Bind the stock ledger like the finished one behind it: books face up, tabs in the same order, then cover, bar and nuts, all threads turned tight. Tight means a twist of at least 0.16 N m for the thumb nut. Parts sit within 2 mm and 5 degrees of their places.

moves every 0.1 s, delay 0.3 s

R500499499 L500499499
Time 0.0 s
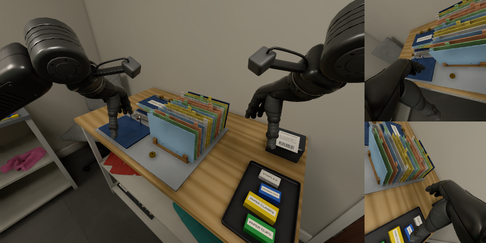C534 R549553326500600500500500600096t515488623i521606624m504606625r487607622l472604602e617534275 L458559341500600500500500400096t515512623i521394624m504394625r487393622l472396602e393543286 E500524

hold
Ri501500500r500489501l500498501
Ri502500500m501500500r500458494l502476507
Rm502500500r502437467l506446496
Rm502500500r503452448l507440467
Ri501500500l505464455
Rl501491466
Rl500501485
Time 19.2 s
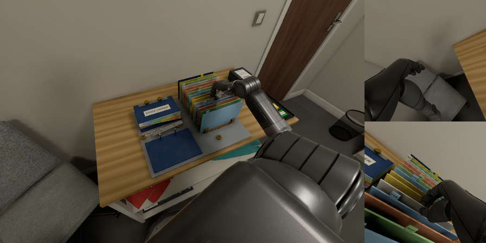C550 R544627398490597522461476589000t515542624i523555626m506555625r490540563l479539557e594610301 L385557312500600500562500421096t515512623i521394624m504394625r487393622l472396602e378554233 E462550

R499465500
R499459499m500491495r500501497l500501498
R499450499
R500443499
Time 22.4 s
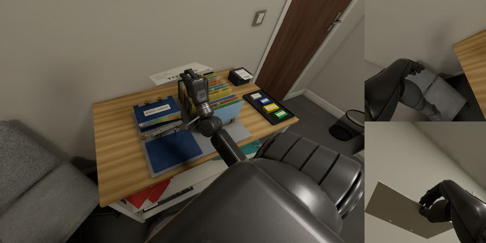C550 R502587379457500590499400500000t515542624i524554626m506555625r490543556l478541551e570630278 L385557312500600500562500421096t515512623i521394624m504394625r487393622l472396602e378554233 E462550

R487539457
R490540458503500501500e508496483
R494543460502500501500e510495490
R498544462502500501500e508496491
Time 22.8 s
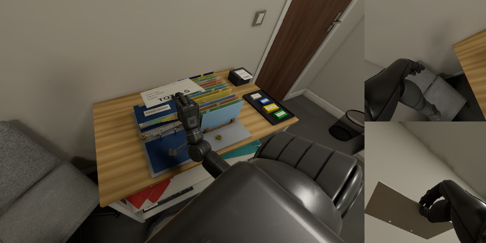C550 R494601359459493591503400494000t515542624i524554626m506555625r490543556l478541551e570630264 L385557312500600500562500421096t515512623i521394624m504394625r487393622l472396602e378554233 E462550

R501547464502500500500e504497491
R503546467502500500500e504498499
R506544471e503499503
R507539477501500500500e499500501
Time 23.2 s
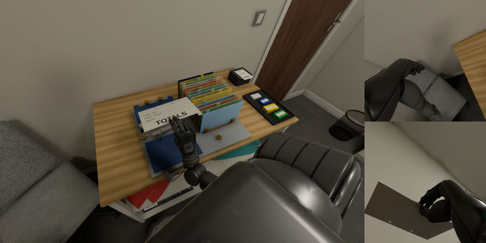C550 R493618343460490591504400491000t515542624i524554626m506555625r490543556l478541551e573628259 L385557312500600500562500421096t515512623i521394624m504394625r487393622l472396602e378554233 E462550

R506531484501500500500e495502499
R504520490
R502509496
R501502499
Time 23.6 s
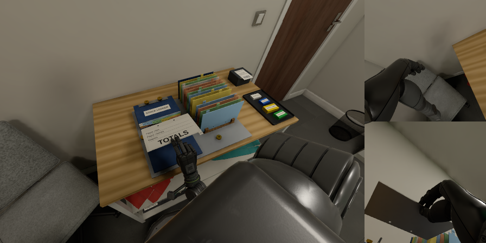C550 R495632334460488591505401489000t515542624i524554626m506555625r490543556l478541551e574628259 L385557312500600500562500421096t515512623i521394624m504394625r487393622l472396602e378554233 E462550

hold
hold
hold
hold
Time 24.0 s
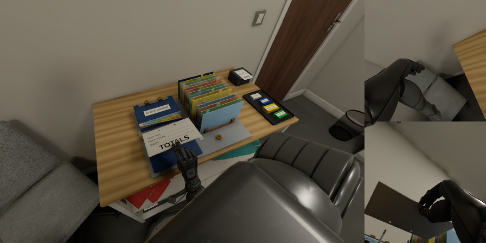C550 R495636332460488591505401489000t515542624i524554626m506555625r490543556l478541551e573628259 L385557312500600500562500421096t515512623i521394624m504394625r487393622l472396602e378554233 E462550

R501500502
hold
R501500502
Rt504520491i497489495
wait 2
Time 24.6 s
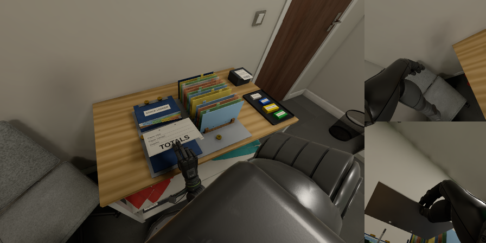C550 R496636332460488591505401489000t515542624i524554626m506555625r490543556l478541551e573628259 L385557312500600500562500421096t515512623i521394624m504394625r487393622l472396602e378554233 E462550

R500505499502500502500
R501511498503500504500e492505512
R501515498504499506500e490506516
R501515498503499505500e489506516
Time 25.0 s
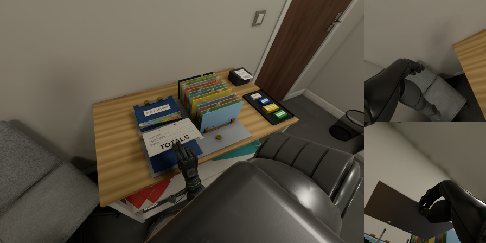C550 R496637332460487591505401488000t515542624i524554626m506555625r490543556l478541551e572628259 L385557312500600500562500421096t515512623i521394624m504394625r487393622l472396602e378554233 E462550

R501513499502500504500e490504510
R501509499
R500507500
R500506500
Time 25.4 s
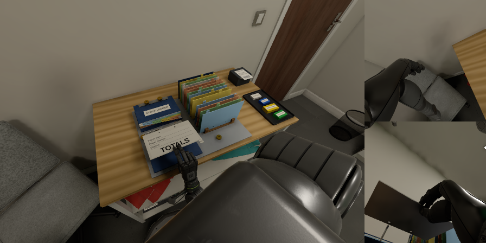C550 R496643331460481590512402484000t515542624i524554626m506555625r490543556l478541551e568631265 L385557312500600500562500421096t515512623i521394624m504394625r487393622l472396602e378554233 E462550

R500505499
R500504499
R500504499
R502504500
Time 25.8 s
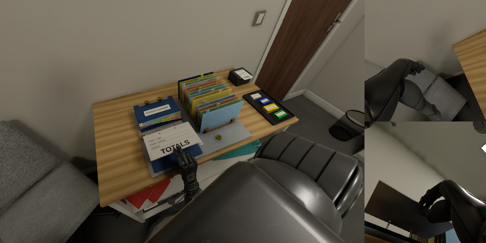C550 R496645331461480590513402484000t515542624i524554626m506555625r490543556l478541551e566631266 L385557312500600500562500421096t515512623i521394624m504394625r487393622l472396602e378554233 E462550

R502504500
R500505500
R499509500
R499514500499500499500
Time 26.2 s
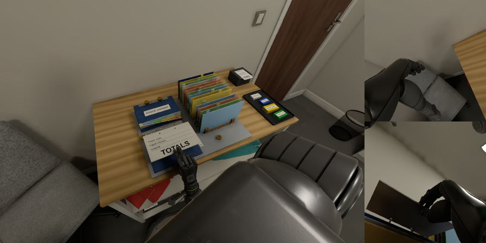C550 R496647331461480590513402484000t515542624i524554626m506555625r490543556l478541551e565632266 L385557312500600500562500421096t515512623i521394624m504394625r487393622l472396602e378554233 E462550

R500514500497500498500
R500512501495500498500
R500509501493500497500
R501507500492500497500
